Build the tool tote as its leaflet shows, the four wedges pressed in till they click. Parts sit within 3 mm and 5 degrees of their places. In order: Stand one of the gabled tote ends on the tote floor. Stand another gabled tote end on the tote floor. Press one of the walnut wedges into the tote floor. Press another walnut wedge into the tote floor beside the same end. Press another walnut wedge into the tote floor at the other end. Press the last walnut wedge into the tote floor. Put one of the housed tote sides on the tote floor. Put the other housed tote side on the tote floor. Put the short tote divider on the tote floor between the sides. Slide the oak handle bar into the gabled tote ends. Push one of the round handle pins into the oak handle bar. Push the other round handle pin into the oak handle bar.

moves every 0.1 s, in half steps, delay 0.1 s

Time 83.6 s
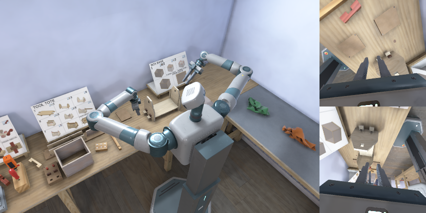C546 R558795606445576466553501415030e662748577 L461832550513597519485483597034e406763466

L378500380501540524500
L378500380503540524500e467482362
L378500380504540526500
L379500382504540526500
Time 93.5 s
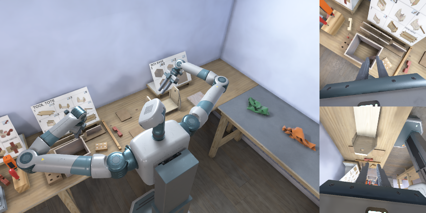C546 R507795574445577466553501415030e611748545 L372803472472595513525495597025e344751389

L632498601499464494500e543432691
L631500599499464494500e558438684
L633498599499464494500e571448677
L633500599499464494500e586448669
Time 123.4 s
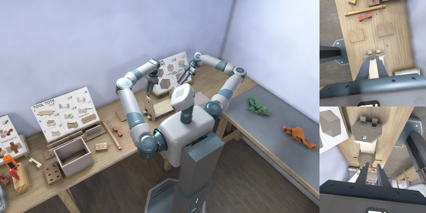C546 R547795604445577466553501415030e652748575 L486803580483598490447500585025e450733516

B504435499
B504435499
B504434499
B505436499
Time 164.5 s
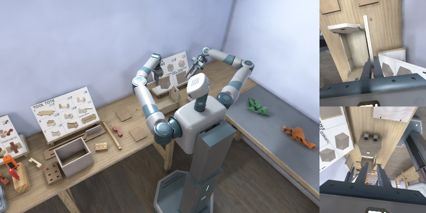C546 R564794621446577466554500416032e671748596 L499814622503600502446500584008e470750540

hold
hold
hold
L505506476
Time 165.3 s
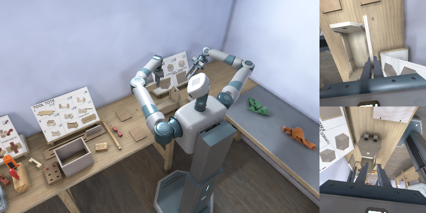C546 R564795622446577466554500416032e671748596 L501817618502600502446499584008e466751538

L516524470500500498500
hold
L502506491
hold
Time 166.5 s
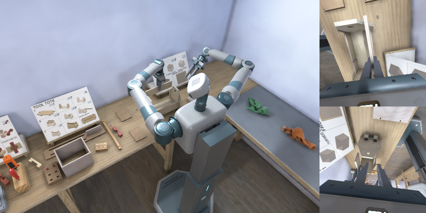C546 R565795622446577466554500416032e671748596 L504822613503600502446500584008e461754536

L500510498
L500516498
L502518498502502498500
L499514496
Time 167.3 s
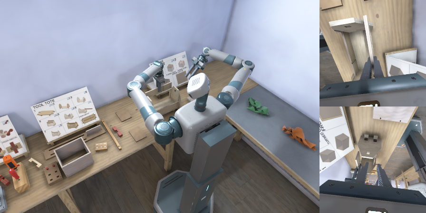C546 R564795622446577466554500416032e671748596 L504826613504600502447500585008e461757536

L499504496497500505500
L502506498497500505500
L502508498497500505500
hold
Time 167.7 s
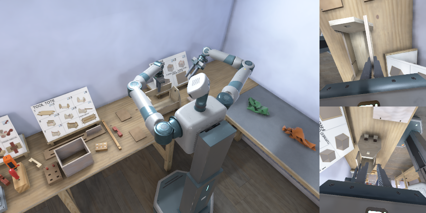C546 R565795622446577466554500416032e671748596 L503826613502600501447500585008e462757536

L503502495
L503500493500500502500
L505500493
L503500495
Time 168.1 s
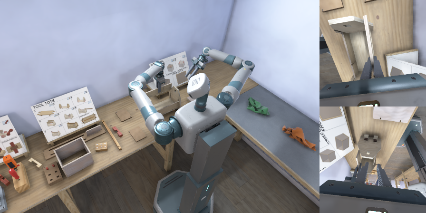C546 R565795622446577466554500416032e671748596 L504827613501600500447500585008e463757537

L501502496
L500506498e510498506
L499508496e507500503
L500508498
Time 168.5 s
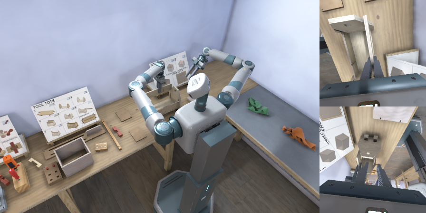C546 R565795622446577466554500416032e671748596 L504828612500600500447500585008e463758537

L499506496
L499504496
hold
hold
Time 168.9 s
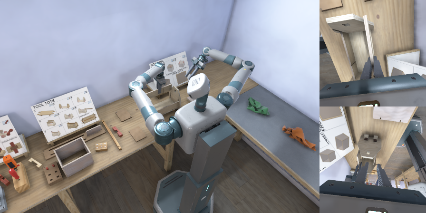C546 R565795622446577466554500416032e671748596 L504830612500600500447500585008e463758537

hold
L499518496
L499538496
L499556496
L502560498
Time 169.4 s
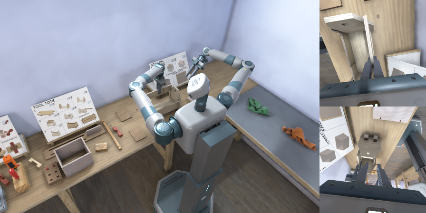C546 R565795622446577466554500416032e671748596 L504832612500600500447500585008e463759537

L500562498
L499562496
L499562496
L499560496
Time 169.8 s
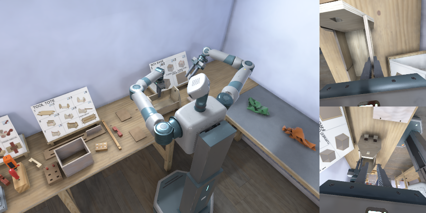C546 R565795622446577466554500416032e671748596 L504843612500600500447500585008e464766537

L499562496
L499558496e517532502
L499544496
L499526496
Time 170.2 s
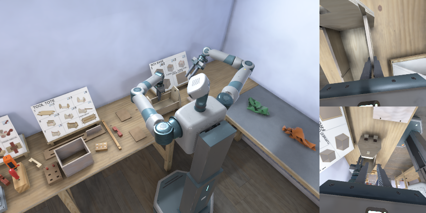C546 R565795622446577466554500416032e671748596 L504854612500600500447500585008e466773537

L499514496
L497508497500500500513
hold
hold
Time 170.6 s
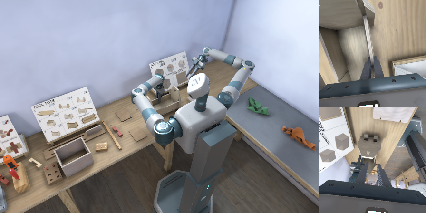C546 R565795622446577466554500416032e671748596 L504858612500600500447500585021e466774537

hold
L501492496
L501470496
L499442496
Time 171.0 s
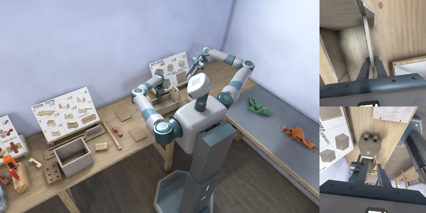C546 R565795622446577466554500416032e671748596 L504858612500600500447500585021e467774537

L499416496
L499398496
L499376496e495430505
L499358496e497418505
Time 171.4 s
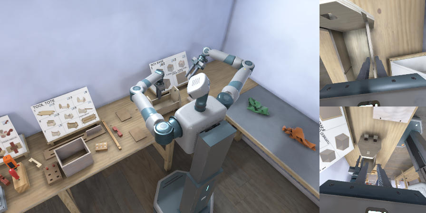C546 R564795622446577466554500416032e671748596 L504845612500600500447500585021e464768537

Re495498503 L494344493e494408501
L484344485e488414494
L453368465e457426473
L418398445
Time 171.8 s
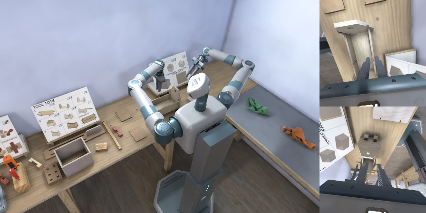C546 R565795622446577466554500416032e671747596 L503820612500600501447500585021e462754536

L387440425
L370470415500498500500
L365490410e390502414
L364498408e394500405
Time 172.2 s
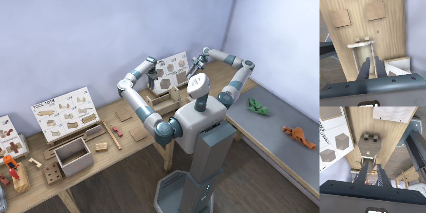C546 R564795622446577466554500416032e671747596 L485810601500600501447499585021e447747526

L364500408e402502401
L364500408e410504400
L364498408498498498500e420504401
L364498408
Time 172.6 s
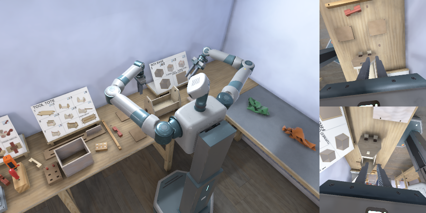C546 R565795622446577466554500416032e671747596 L462810586500600501446499584021e429747510

L362498408
L363498410
L363498410e446508397
Re495498503 L365500410e453506400
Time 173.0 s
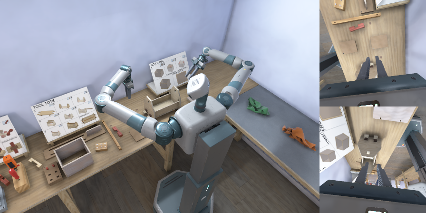C546 R564795622446577466554500416032e671748596 L440810572501600501445500584021e417748491

L364498408e460502405
L364502408498498502500e467506407
L363498410e473504408
L365500410e478504413
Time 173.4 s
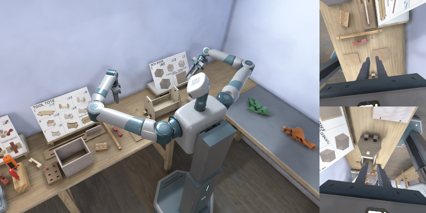C546 R564795621446577466554500416032e671747596 L417810557501600500445500584021e409749474

L365498410e482504420
L365498410500498500500e485506425
L365506410e489508433
L369520413e492512445
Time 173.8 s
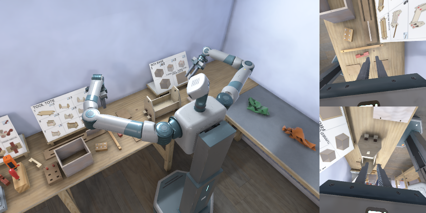C546 R564794622446577466554500416032e671748596 L395810543501600500445500583021e406749460

L391544428
L420572444
L453598465
L475610481
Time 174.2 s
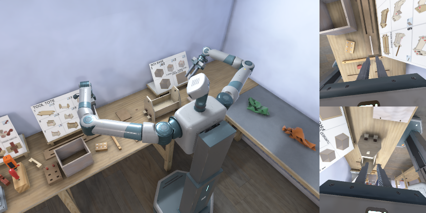C546 R564794621446577466554500416032e671748596 L378818532501600500444500583021e404752451

L492616494
L500618498e503550512
L502618498e503544514
L502612498e504542518
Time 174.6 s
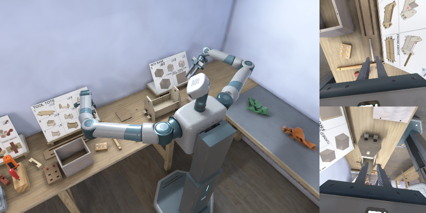C546 R564795621446577466554500416032e671748596 L376838531501600500444501583021e404761450

L502590498e505540513
L502562500
L502534498
hold
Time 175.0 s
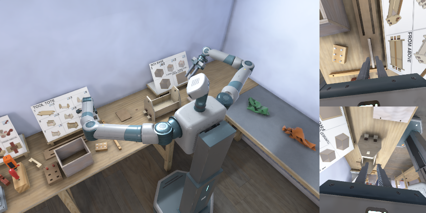C546 R564794621446577466554500416032e671748596 L376852530500600500444500583021e405767452

hold
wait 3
L502498500
L502498502
hold
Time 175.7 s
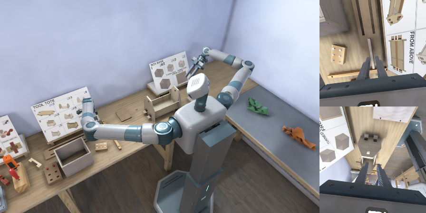C546 R564795621446577466554500416032e671748596 L376853530500600500444500583021e405768452

hold
hold
L503504493
L504510491
L499522488
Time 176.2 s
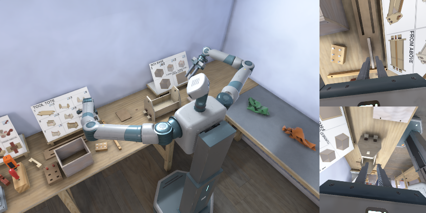C546 R564795621446577466554500416032e671748596 L376854531500600500444500583021e405768452

L493530487
L489534488
L487536489
L487536489
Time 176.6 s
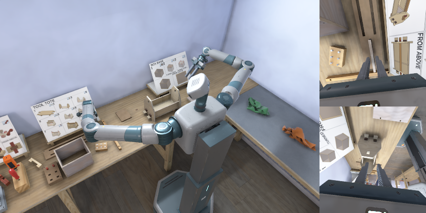C546 R564795621446577466554500416032e671748596 L375859529500600500444500583021e405770451

L487534489
L491526490
L494516493
L497508495
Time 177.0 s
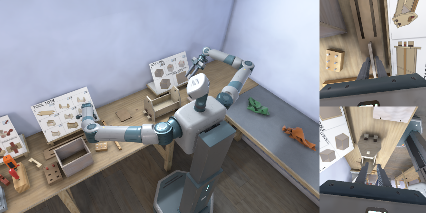C546 R564795621446577466554500416032e671748596 L373864527500600500444500583021e406773452

L499504496500498500478
hold
hold
hold
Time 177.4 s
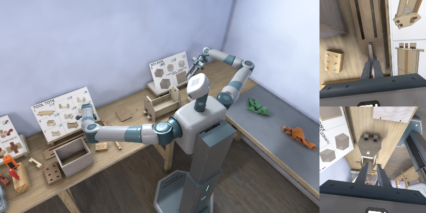C546 R564795621446577466554500416032e671748596 L372865527501600500444500583008e406774452

L502496498
L502478498
L502456500
L502430500e496466493
L502410498500498500500e494458493
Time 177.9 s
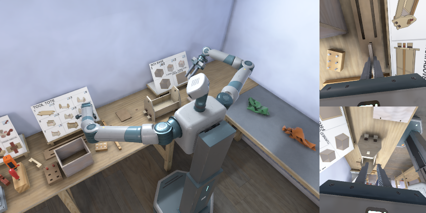C546 R564795621446577466554500416032e671748596 L372860527500600500443500582008e405771451

L502382498500496500500e494448491
L502360498500492500500e494442491
L502342500500490500500e495434495
L504336499500488500500
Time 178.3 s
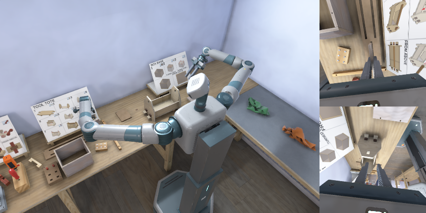C546 R564795621446577466554500416032e671748596 L372839527500600501441499580008e404762448

L504334499500488500500
L510336500498488498500
L537354516498482498500
L571380533498476498500e505450532
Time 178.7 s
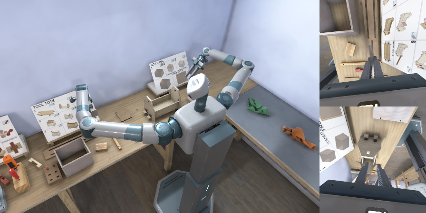C546 R564794621446577466554500416032e671748596 L373816527500600501436499577008e404754447

L607422554500468500500e505464540
L630458565500464500500e506476546
L642486573500462500500e507492560
L646496574500462498500e510496572
